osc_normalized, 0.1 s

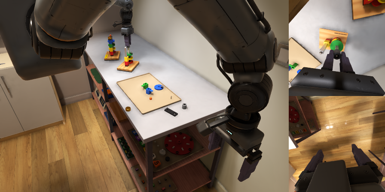R 346 -524 259, 0 0 -100, 0 -100 0, 94. L 516 609 178, 0 0 -100, 73 69 0, 23. Base. Camera 23 -733 686, 34 75 -57, 90 -43 -3

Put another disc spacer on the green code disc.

[0.000, 0.000, 0.000, 0.000, 0.000, 0.000, -1.00, 0.000, 0.000, -0.044, 0.000, 0.000, 0.000, 0.99, 0.000, 0.000, 0.000]
